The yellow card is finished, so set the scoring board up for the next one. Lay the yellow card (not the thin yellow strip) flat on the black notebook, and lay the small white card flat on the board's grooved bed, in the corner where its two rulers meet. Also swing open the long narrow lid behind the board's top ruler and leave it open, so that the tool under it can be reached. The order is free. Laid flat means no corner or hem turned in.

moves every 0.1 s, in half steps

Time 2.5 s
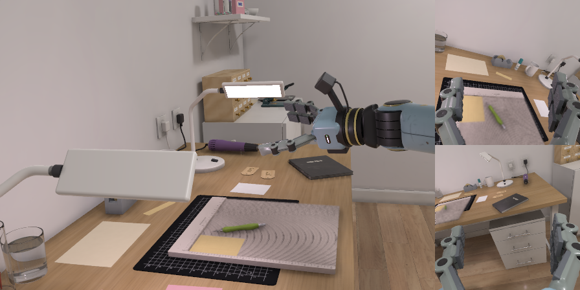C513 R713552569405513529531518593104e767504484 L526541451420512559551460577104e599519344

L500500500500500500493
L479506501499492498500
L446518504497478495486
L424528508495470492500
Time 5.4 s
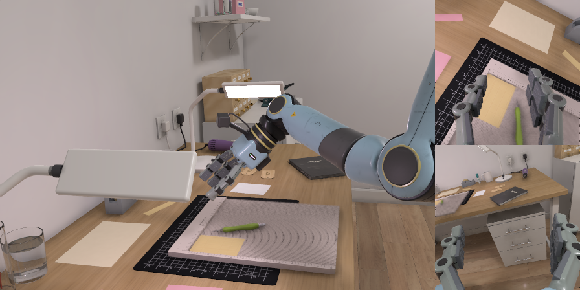C513 R713567569405513529531518593104e765517484 L493576469426567504489483598055e572546397

R500540500e503540501 L499540498e499544498
R500544500e501542502 L499544498e500544500
R500542500e503542501 L500542500e500544500
R500542500e503540501 L500542500e500544500
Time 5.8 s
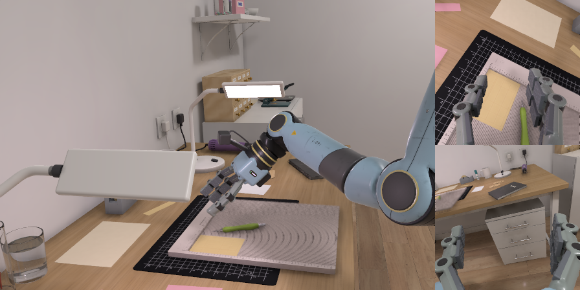C513 R713576569405513529531518593104e766526485 L493585469426567504489483598055e572555397

R502540499e503540501 L500540500e500544500
R500542500e501540502 L500542500e500544500
R500536500e506536501 L500536500e498544501
R500526500e512526500 L500526500e496540500
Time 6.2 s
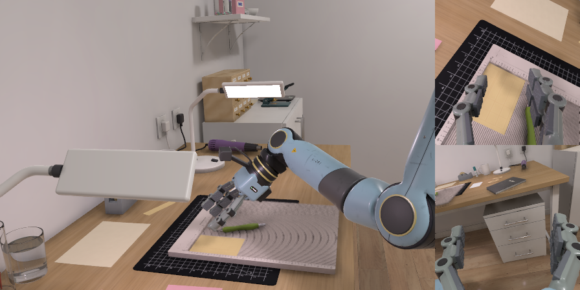C513 R713584569405512529531518593104e766534485 L493593469426567504489483598055e572564397

hold
hold
hold
hold
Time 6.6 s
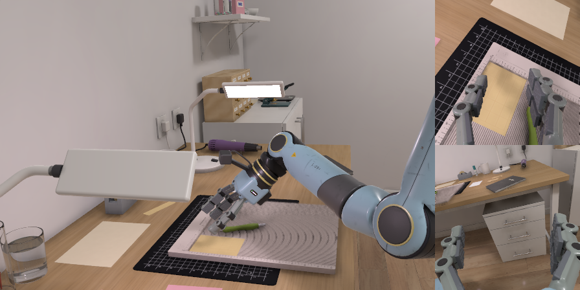C513 R713585569405513529531518593104e768535485 L493595469426567504489482598055e571567397

hold
L503516493500500500497
L504532488500500500495
L505542485
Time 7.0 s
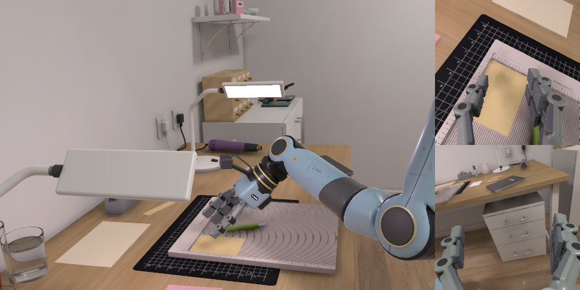C513 R713585569405513529531518593104e767536485 L493598468426567504489483598050e572567396

L504538488
L503534493
L502526496
L502514499
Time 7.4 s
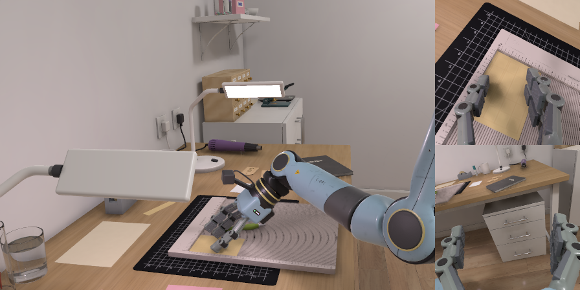C513 R713585569405513529531518593104e767536485 L493604466426567504489482598050e574568394

L503508498501498497500
L517508494499498484500
L535508492499500469500
L547508489498500461497
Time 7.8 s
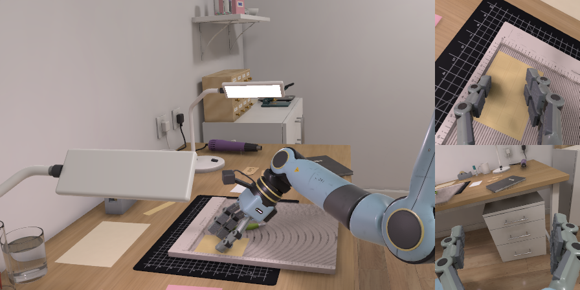C513 R713585569405513529531518593104e767536485 L497605465432573503487484598049e573567394

L550508489499500458496
L550508492499500458509
L552510495499500458500
L551510498499500458500
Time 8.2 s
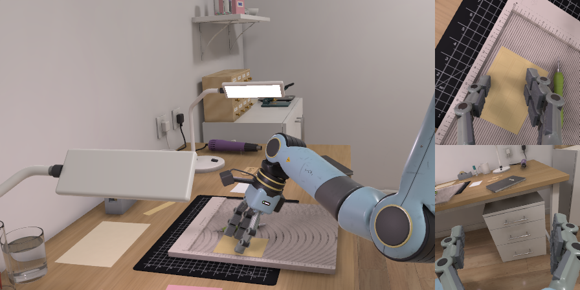C513 R713585569405513529531518593104e767536485 L507605464455589502483489598049e568565392

L552510500499500458500
L553510501497498459500
L551510505498498461500
L533508503499500472500
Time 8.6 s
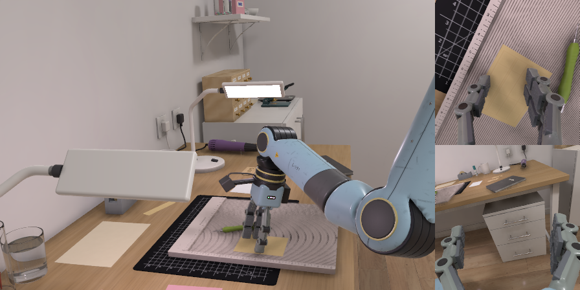C513 R713585569405512529531518593104e767536485 L517606464481598501480495598049e563564393

hold
L503496498
L503486498499502498512
L503484501498514497500
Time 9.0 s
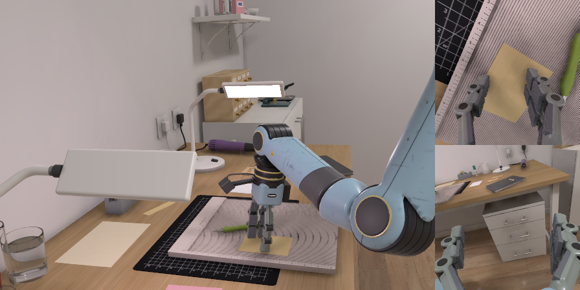C513 R713585569405513529531518593104e767536485 L519605464486599501481496598052e561563394

L506488501497526492523
L508494502496532491500
L508494502496534491516
L508494502499534491500
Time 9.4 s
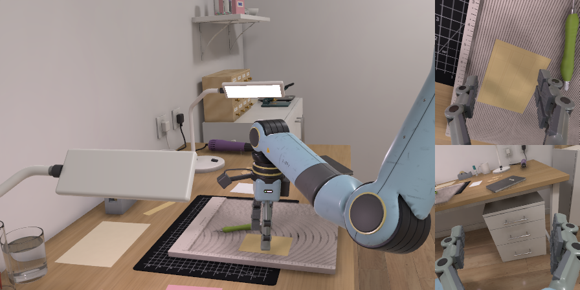C513 R713585569405513529531518593104e767536485 L521604464492600501501499600080e559562394

L508494502499534491520
L508496502498532489500
L508494502496530491500
L506496501498520494500
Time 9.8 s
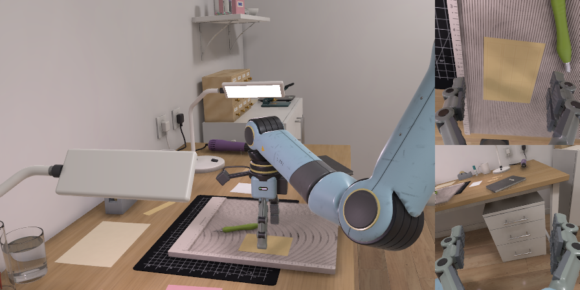C513 R713585569405513529531518593104e767536485 L522603465499600500525500597100e557561395

hold
hold
L498514504501500502494
L494528509501502502493
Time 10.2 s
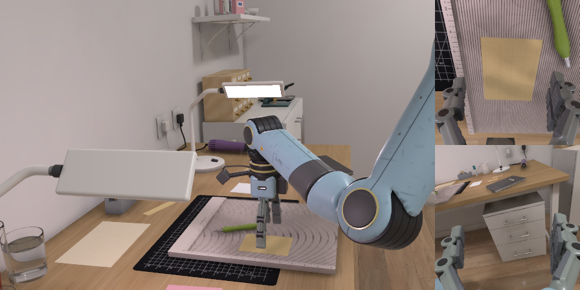C513 R713585569405513529531518593104e767536485 L522603465500600501528499596100e558561395

L496532505
L498526501
L499516498
hold
